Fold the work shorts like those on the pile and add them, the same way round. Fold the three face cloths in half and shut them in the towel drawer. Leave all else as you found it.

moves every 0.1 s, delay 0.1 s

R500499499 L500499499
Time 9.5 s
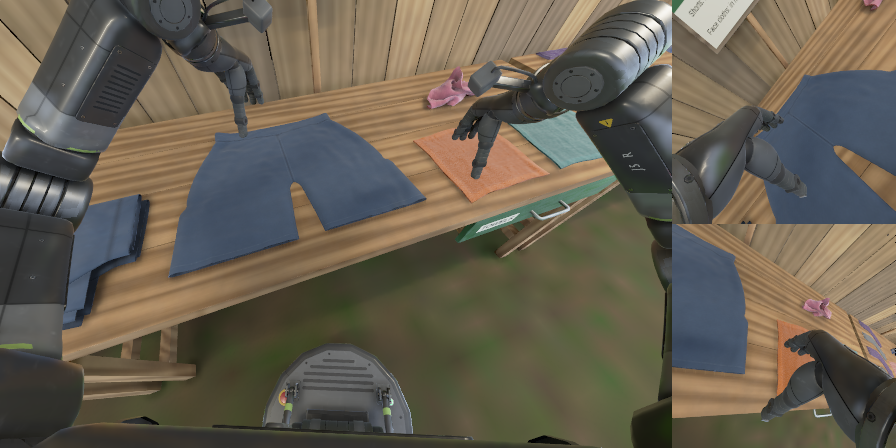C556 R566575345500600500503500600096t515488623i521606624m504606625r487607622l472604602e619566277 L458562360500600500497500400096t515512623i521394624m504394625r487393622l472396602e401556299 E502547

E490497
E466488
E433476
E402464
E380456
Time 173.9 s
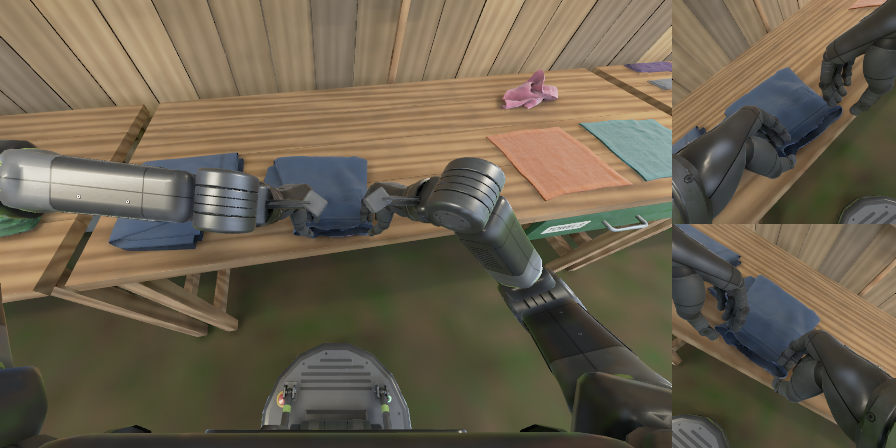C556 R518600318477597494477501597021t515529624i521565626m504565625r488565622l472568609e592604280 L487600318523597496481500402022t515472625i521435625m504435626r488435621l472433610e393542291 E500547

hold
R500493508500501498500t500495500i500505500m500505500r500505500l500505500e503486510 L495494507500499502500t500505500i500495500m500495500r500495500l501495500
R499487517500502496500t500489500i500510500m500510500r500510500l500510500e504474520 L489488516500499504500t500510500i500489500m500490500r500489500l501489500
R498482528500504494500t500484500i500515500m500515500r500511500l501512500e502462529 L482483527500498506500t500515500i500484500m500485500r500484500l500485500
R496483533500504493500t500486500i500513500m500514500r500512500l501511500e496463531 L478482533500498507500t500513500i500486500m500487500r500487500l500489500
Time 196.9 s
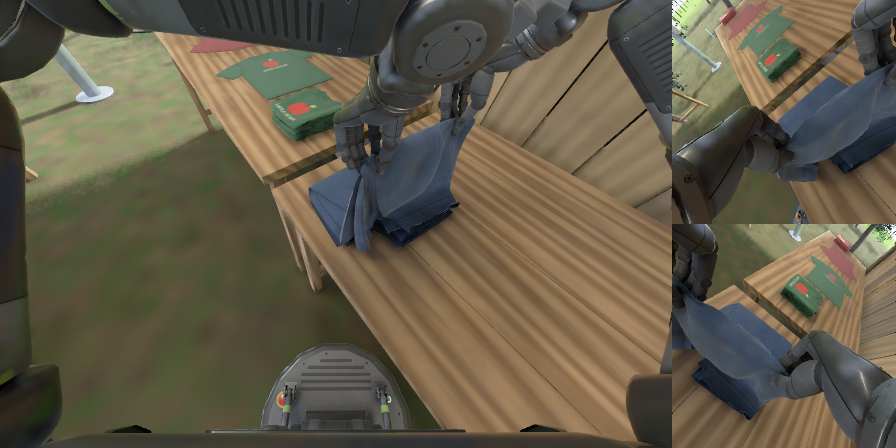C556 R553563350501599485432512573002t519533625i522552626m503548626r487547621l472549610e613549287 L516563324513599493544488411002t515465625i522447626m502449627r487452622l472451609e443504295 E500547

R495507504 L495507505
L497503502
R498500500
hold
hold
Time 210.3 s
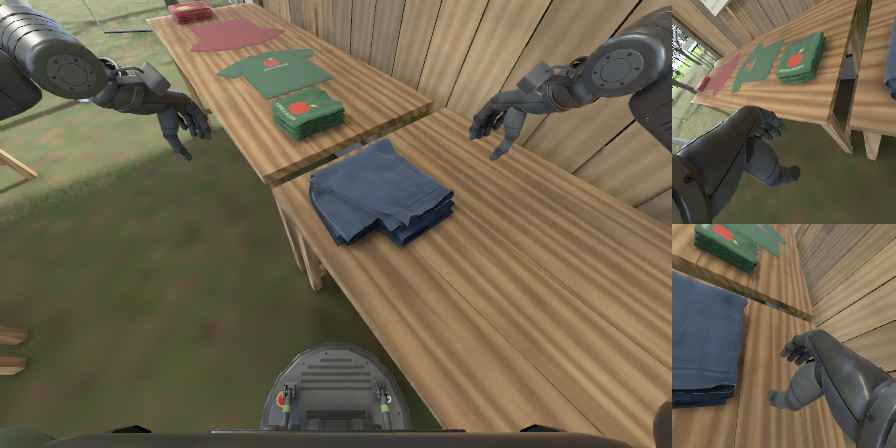C556 R580577355500600500482500598058t515510624i521583626m504583625r487584622l472586609e628552269 L425577355500600500483500401057t515489624i521417625m504417625r488417621l472415609e375531266 E500547

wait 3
R500498500
hold
hold
R500499499
hold
hold
B499499495
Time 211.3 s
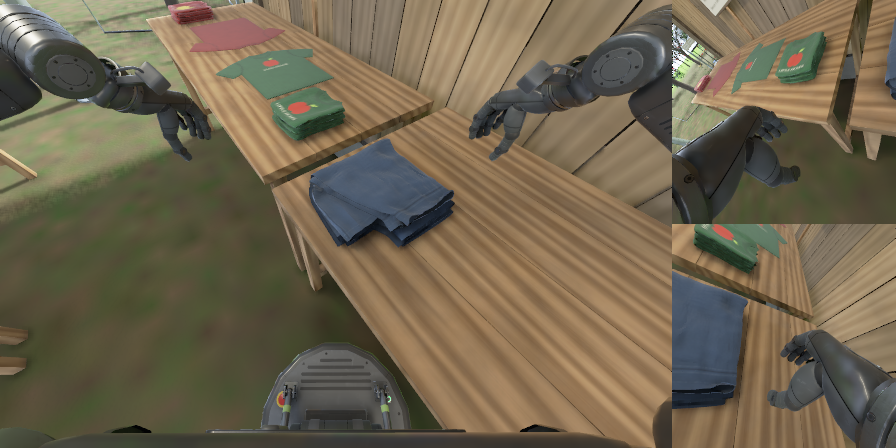C556 R580576355500600500482500598058t515510624i521583626m504583625r487584622l472586609e628552269 L425577354500600500483500401057t515489624i521417625m504417625r488417621l472415609e375531266 E500547

B496498487
B493496476
B490494467
B488492458
B486491451
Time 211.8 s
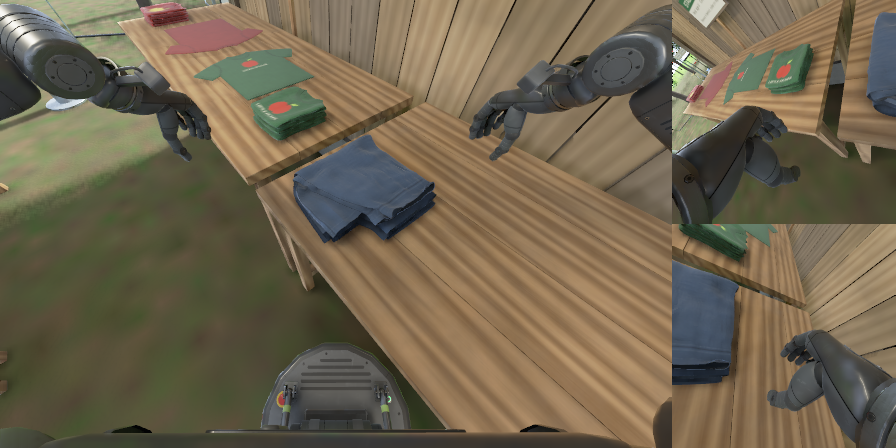C556 R580576355500600500482500598058t515510624i521583626m504583625r487584622l472586609e627552271 L425577354501600500483500401057t515489624i521417625m504417625r488417621l472415609e374531264 E500547

B483490444
B481489437
B479488430
B478488425
B477487423
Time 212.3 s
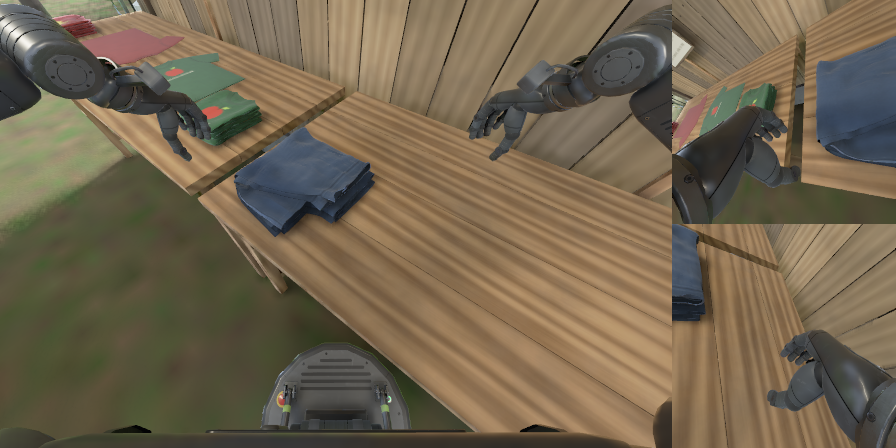C556 R580576355500600500482500598058t515510624i521583626m504583625r487584622l472586609e625552273 L425577354500600500483500401057t515489624i521417625m504417625r488417621l472415609e373531263 E500547

B476486420
B476486420
B476487419
B477487421
B477487422
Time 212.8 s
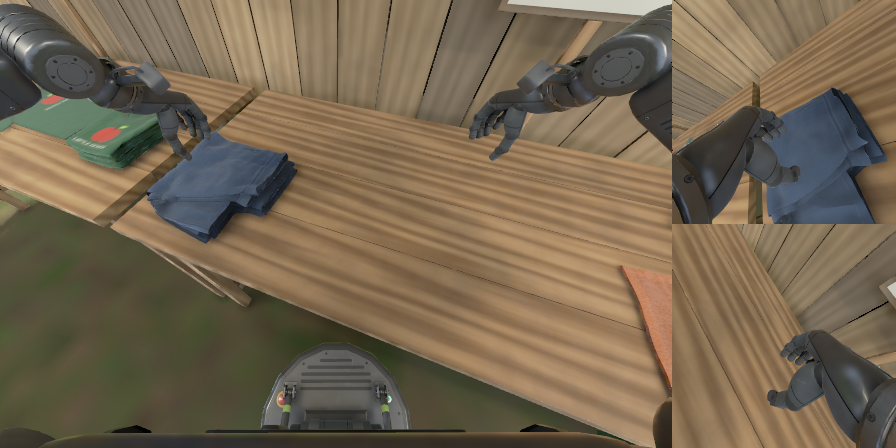C556 R580577355499600500482500598058t515510624i521583626m504583625r487584622l472586609e628552269 L425577354500600500483500401057t515489624i521417625m504417625r488417621l472415609e375531266 E500547

B478488427
B480489433
B481489437
B483490443
B486492451
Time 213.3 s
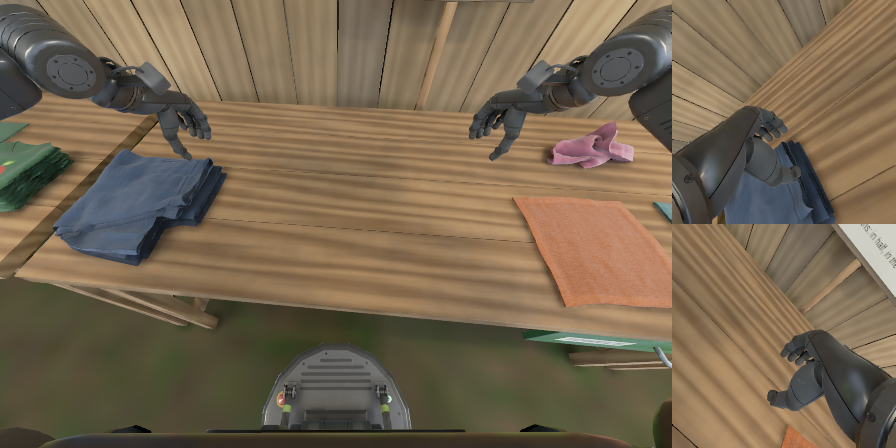C556 R580577355499600500482500598058t515510624i521583626m504583625r487584622l472586609e626552273 L425577355500600500483500401057t515489624i521417625m504417625r488417621l472415609e373531264 E500547

B489493459
B491494469
B493496478
B496498487
B499498496
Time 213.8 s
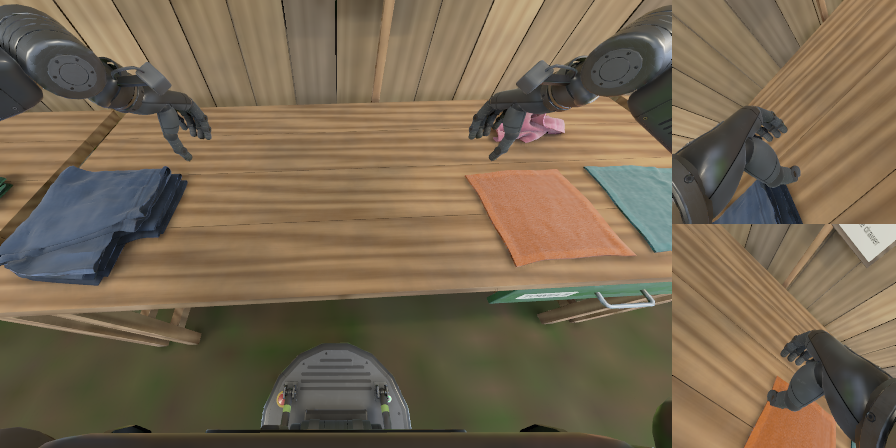C556 R580577355499600500482500598058t515510624i521583626m504583625r487584622l472586609e627552270 L425577355500600500483500401057t515489624i521417625m504417625r488417621l472415609e374531266 E500547

B501495500
B502489501
B503481500
B503474500
B504468500
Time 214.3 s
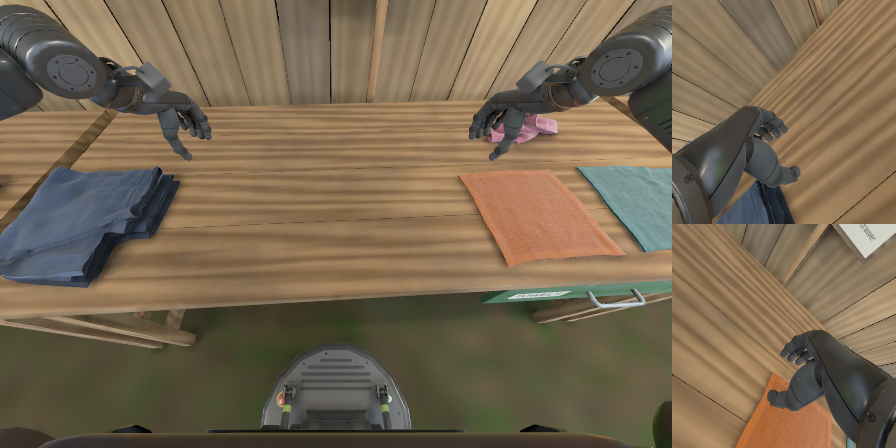C556 R581576355500600500482500598058t515510624i521583626m504583625r487584622l472586609e627552269 L426577355501600500483500401057t515489624i521417625m504417625r488417621l472415609e375531266 E500547

B505463500
B506457500
B506452501
B507447501
B507443500
